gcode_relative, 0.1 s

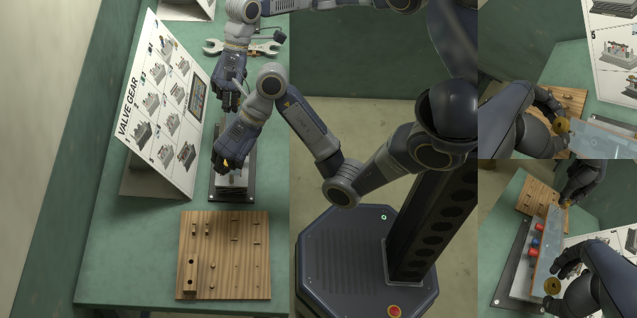R 478 -92 143, 0 0 -100, 26 97 0, 32, tips 15 24 124, 24 70 125, 6 70 125, -10 40 66, -21 39 59. L 479 109 160, 0 -1 -100, -68 -74 0, 19, tips 15 -30 124, 23 -65 125, 6 -63 125, -10 -43 56, -22 -42 51. Base. Camera 416 814 1217, 3 -56 -83, -100 -5 0

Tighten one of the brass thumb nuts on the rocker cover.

T1 G91 G1 X0.0 Y-0.6 Z-0.1 A0.0 B0.0 C0.0 S31.6
T2 G91 G1 X0.1 Y-0.8 Z-0.2 A-0.2 B0.0 C0.3 S4.1
